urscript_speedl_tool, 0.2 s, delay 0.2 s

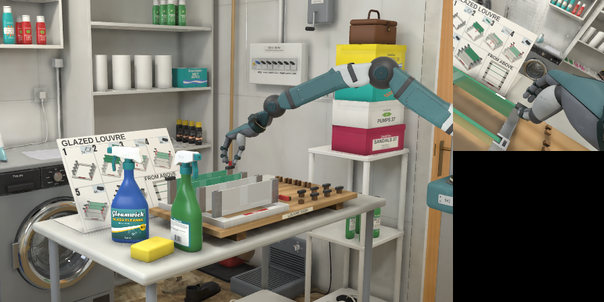R 14 348 1870, -26 95 -20, -72 -5 69, 24, tips 15 27 124, 21 66 125, 4 67 126. Base. Camera 520, 0 17 99, 100 -1 0

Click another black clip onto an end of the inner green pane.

speedl(in_tool([-0.063, -0.213, -0.037, 0.00, 0.00, 0.00]), a=5)
rq_move(190)
set_thumb([0.000, 0.000, 0.000])
set_index([0.000, 0.000, 0.000])
set_middle([0.000, 0.000, 0.000])
set_base([0.000, 0.000, 0.00])
